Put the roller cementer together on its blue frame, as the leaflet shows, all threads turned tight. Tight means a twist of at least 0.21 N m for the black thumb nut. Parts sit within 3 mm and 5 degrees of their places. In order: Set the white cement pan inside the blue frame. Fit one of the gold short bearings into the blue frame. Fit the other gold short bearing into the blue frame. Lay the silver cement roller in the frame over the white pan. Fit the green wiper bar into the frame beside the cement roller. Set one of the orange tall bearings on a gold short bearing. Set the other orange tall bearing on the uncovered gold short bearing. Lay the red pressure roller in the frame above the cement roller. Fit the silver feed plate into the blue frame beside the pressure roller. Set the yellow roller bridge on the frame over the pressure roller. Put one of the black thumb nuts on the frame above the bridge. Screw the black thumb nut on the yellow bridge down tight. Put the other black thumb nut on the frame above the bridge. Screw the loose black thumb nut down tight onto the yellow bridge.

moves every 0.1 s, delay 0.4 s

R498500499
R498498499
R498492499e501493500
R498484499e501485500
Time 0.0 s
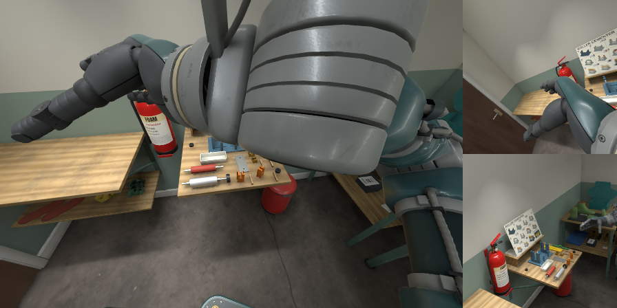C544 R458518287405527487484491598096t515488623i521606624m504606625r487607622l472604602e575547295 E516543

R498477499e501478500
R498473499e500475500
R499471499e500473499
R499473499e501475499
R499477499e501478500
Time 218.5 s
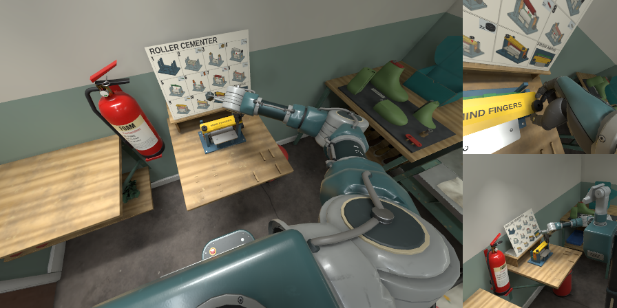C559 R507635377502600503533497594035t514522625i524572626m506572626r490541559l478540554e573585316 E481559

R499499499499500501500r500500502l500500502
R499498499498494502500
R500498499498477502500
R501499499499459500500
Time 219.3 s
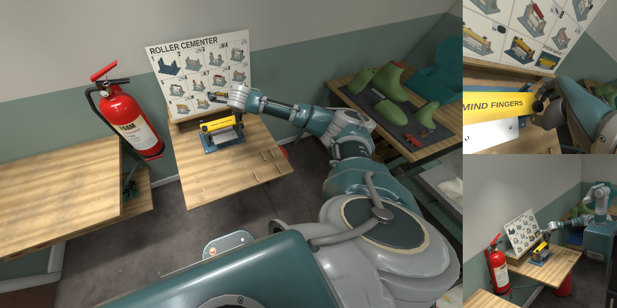C559 R507635377500600500505500600036t515521625i524572626m506572626r490540566l479539560e580582313 E481559

R498499499500458501500
R500499499500460501500
R500499499500460500500
R499498499501459500500
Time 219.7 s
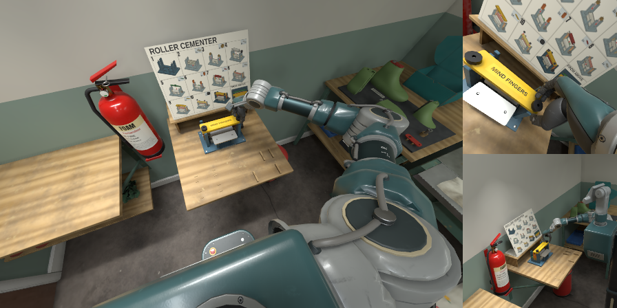C559 R506635377501600500443500582036t515521625i524572626m506572626r490540566l479539560e587575310 E481559

R498499499501457500500
R499500498500454500500
R498500497500452500500
R500499487500465501500e482501511
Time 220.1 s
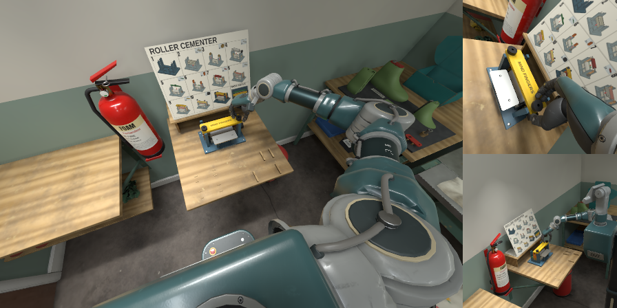C559 R506635377501600500408500539036t515521625i524572626m506572626r490540566l479539560e585574312 E481559

R503499476
R512499476
R518499486501500499500
R512500507
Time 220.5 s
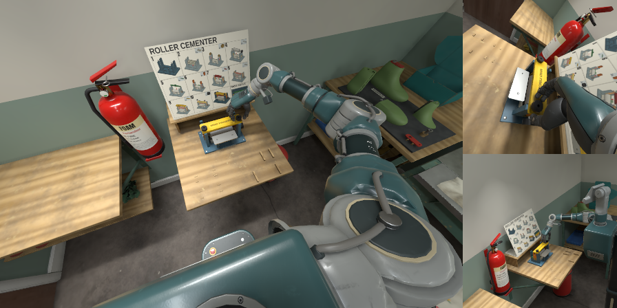C559 R506635376499600500402499481036t515521625i524572626m506572626r490540566l479539560e576577317 E481559

R499500526
R490499537499500500500
R490499541
R482500526m499493498
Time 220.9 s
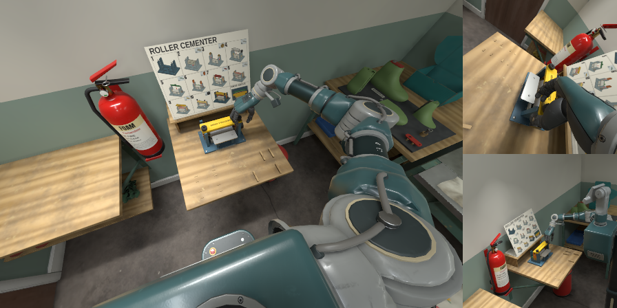C559 R512635371500600501402500478036t515521625i524572626m506572626r490540566l479539560e581576314 E481559

R471500505i498494499m500498499
R475498481i499499500e502500499
R492498467
R507499460
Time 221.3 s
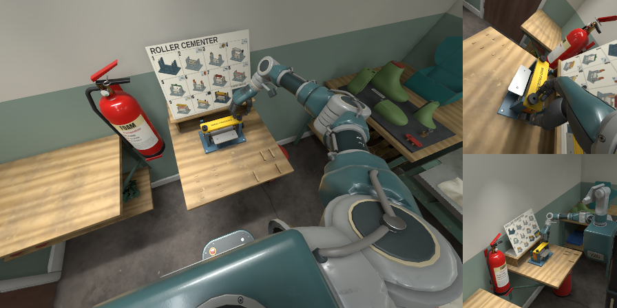C559 R508635385500600500402500478036t515521625i524573626m506572626r490540566l479539560e567576321 E481559

R510500459t505501500
R517499470t512508500
R527499491m500501500
R523500515t501502500
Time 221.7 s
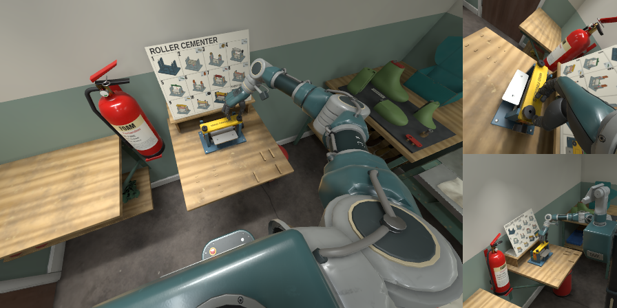C560 R503635375500600501402500478042t505515624i523572626m506571625r490540566l479539560e573577318 E481559

R507501530t499500500
R493500537e464499521
R491499540m499495500e459496522
R482499525m499493499
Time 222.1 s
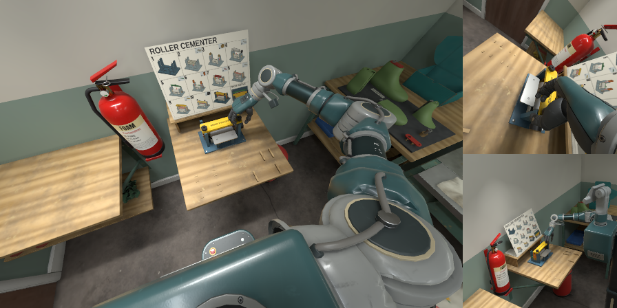C559 R511635371500600501402500478035t517522624i523572626m506572625r490540566l479539560e581577315 E481559

R471500505i499494499m500498500
R475499482i500498499
R492498467m500501500
R506499460i500501500
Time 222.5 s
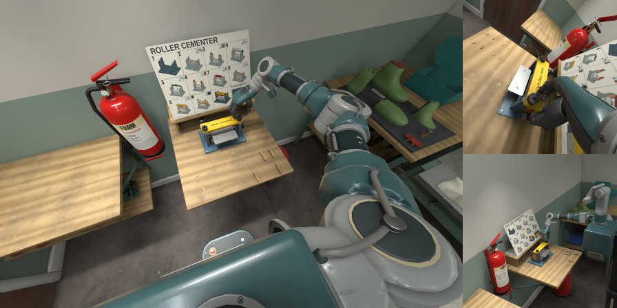C559 R507635385500600500402500478035t515522624i524573626m506572625r490540566l479539560e567576321 E481559

R509499459
R517499470t512507500e528497485
R528499491t507508500e520495489
R524500515t501502500e500497501
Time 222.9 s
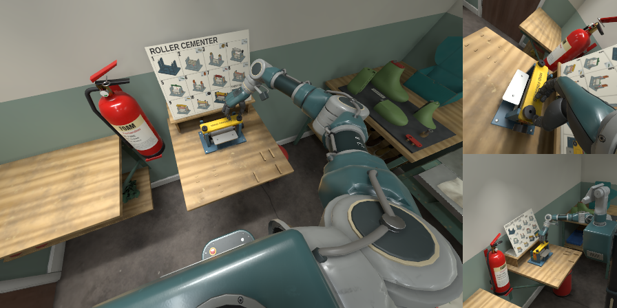C560 R503635375500600501402500478041t505515624i523571625m506571625r490540566l479539560e573577317 E481559

R507501530
R492500537
R490499540t499499500
R482500526m499493499
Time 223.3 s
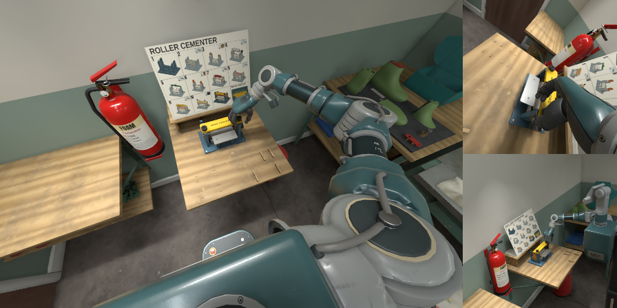C559 R511635371500600501402500478034t517523624i523572625m506572625r490540566l479539560e581576315 E481559

R471500505i499495500m500499500
R475498481i500499500
R492498467e525500489
R507499460
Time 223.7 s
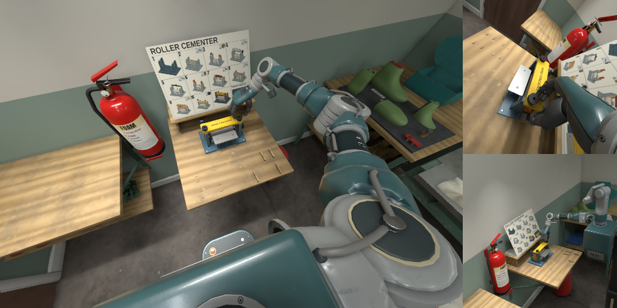C559 R507635385500600500402500478036t515522624i524573625m506572625r490540566l479539560e567577321 E481559

R510500459
R517500470t512507500
R527499491t507508500
R523500515t501502500
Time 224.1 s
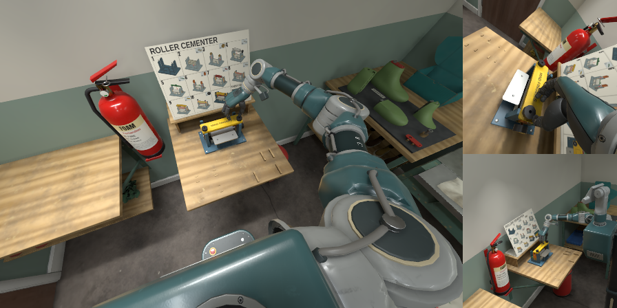C560 R503635375500600501402500478042t505515624i523572626m506572625r490540566l479539560e573576318 E481559

R507500530
R493500537
R491499540
R482500525m499493499e466497516
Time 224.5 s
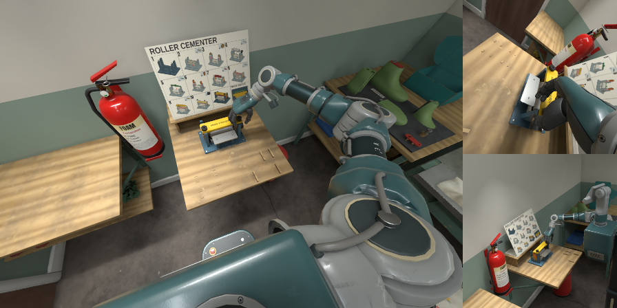C559 R511635371500600501402500478034t517523624i523572626m506572625r490540566l479539560e581577315 E481559

R471499505i499494499m500498499e478498510
R475498482i500499500e502500499
R492498467m500501500
R506499461
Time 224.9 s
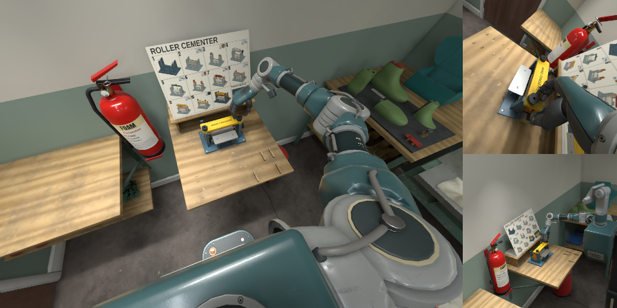C559 R508636385500600500402500478035t516522624i524573626m506572625r490540566l479539560e567577321 E481559

R509500459
R517500469t512507500
R528499490t508508500
R524500515t501502500
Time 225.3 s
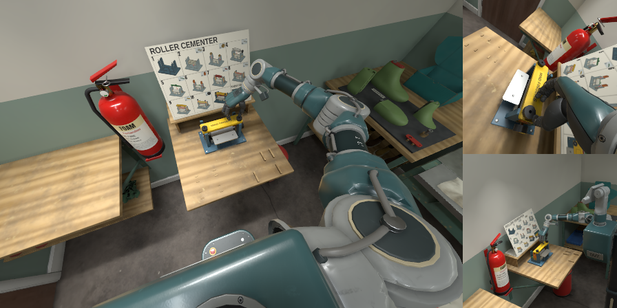C560 R503635375500600501402500478042t505515624i524572626m506572625r490540566l479539560e573577318 E481559

R507500530t499500500
R493500537e464499521
R490499541e458497522
R482500526m499493499e465498516
